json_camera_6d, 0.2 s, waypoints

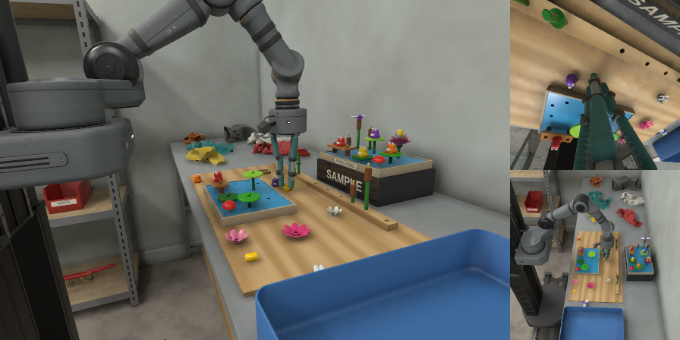R 91 32 792, 3 97 26, 100 -1 -8, 21. Base. Camera 279, -5 -96 -26
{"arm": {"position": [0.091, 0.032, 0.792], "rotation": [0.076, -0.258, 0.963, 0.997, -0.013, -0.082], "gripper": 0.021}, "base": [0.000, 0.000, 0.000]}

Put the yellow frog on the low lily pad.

{"arm": {"position": [0.091, 0.032, 0.792], "rotation": [0.064, -0.266, 0.962, 0.997, -0.022, -0.072], "gripper": 0.014}, "base": [0.000, 0.000, 0.000]}
